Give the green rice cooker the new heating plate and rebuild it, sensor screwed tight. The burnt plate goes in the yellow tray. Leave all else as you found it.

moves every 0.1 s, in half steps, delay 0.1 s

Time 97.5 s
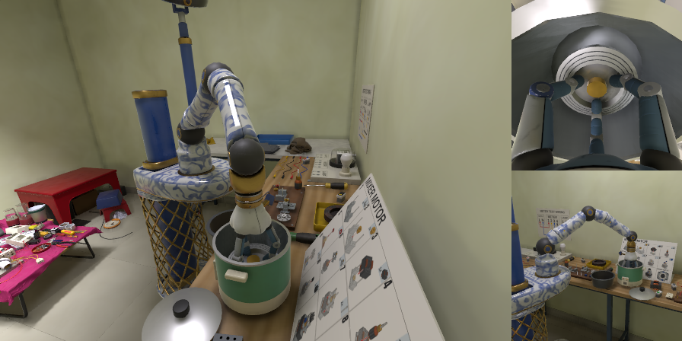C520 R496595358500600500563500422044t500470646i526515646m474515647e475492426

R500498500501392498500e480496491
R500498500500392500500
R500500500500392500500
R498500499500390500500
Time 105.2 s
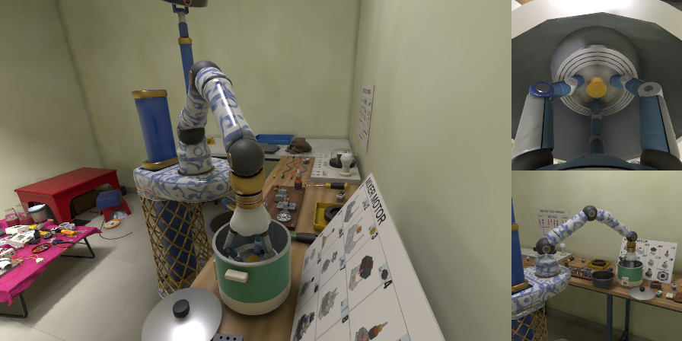C520 R496595358500600500593500537044t500470647i526516646m474514646e467491422

hold
hold
R500502500500504500500t500505500i497498500m504498500
R499504502500508500500t500511500i492495500m509495500
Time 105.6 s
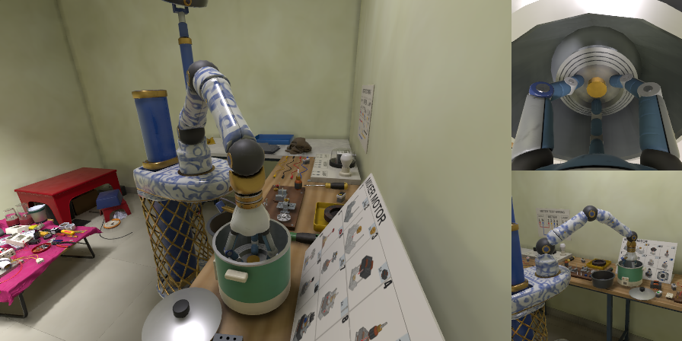C520 R496595358500600500592500540044t500470647i526515647m474515646e467491422

R499504502500510500500t500512500i490494500m510495500
R498500499500512500500t500510500i490494500m510495500
R500500500500524500500t500503498i496498498m504498498
R500500500499542502500t500508495i489494493m511493493
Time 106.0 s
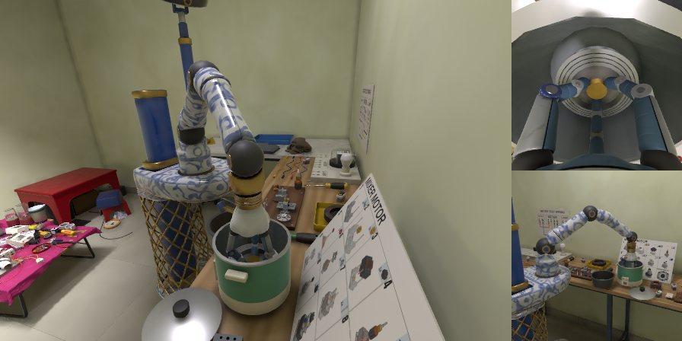C520 R496595358500600500595499532027t500479648i519511648m481512648e468491422

R500502500499570502500t500514491i482491488m518488488
R500500500500594500500i482491489
R500498500500606500500m516488490
R498498499500608500500i482493491
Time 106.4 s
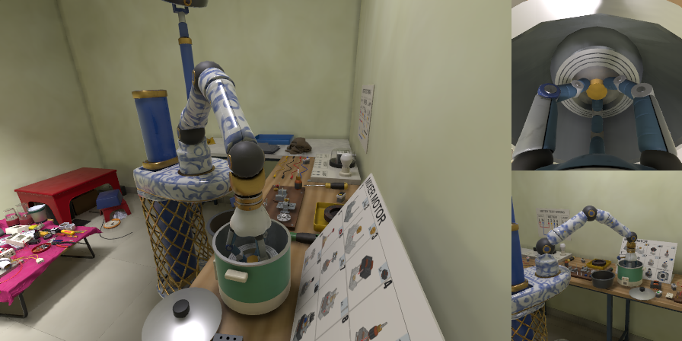C520 R496596358500600500597500476025t500480645i519509645m483512645e472492424

R500498500500608500500t500513494
R500498500500606500500i481494491m515487491
R498498499500606503500
R498498499502608501500
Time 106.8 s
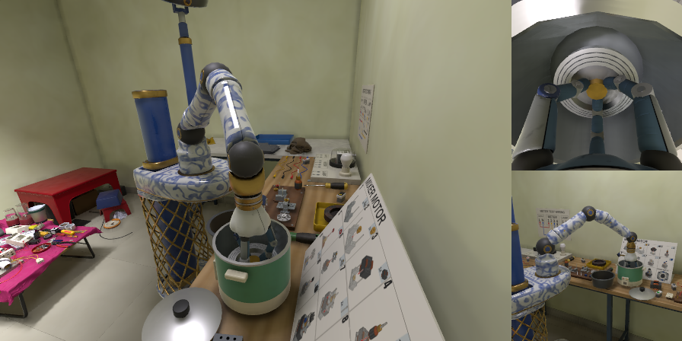C520 R496596358500600500550500413025t500480645i519509645m483512645e477493427

R498500499500606500500
R500500500499606502500
R500500500499608502500
R500500500500608500500i481495491m514486491e530516514
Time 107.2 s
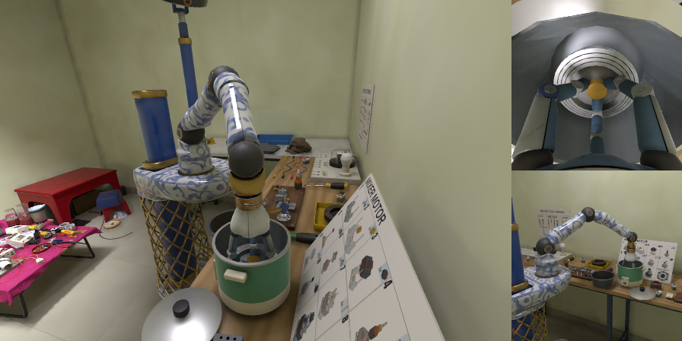C520 R496596358500600500473500404025t500480645i518509645m483511645e482495429

R500500500500608500500
R500502500500606500500
R499502502500606500500
R499502502502604501500
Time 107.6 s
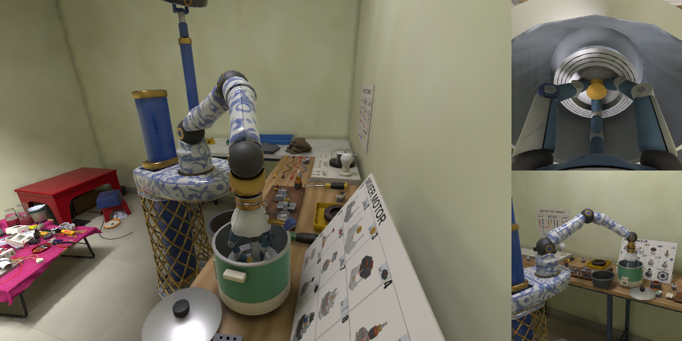C520 R496596358500600500412500453025t500480646i518510645m482510645e488499432

R500502500500594503500
R500504500499582502500
R500504500500572500500
R500504500500566500500
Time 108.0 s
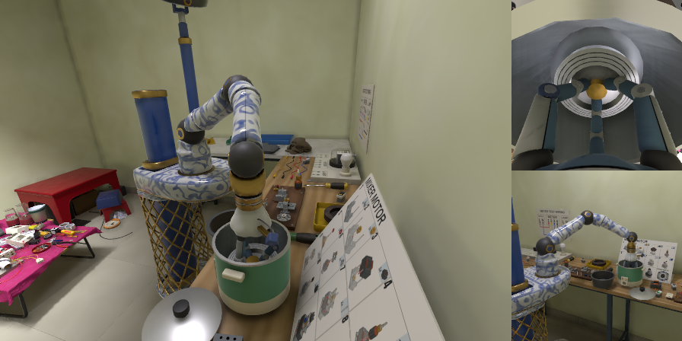C520 R496596358500600500401500510025t500480645i518510645m482510646e490501433

R500506500500562500500
R500506500500558500500m515485490
R500506500502548501500
R500508500502540501500e512516504
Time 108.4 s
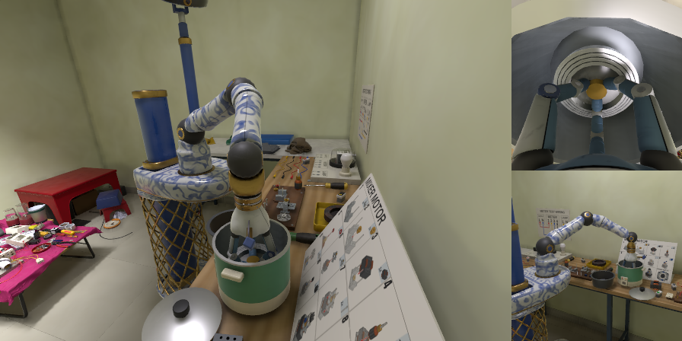C520 R496596358500600500418500558025t500480645i518509645m482511645e493504434

R499508502500536500500
R499508502500536500500i481497491m514484490
R500508500502536501500
R500508500502534501500
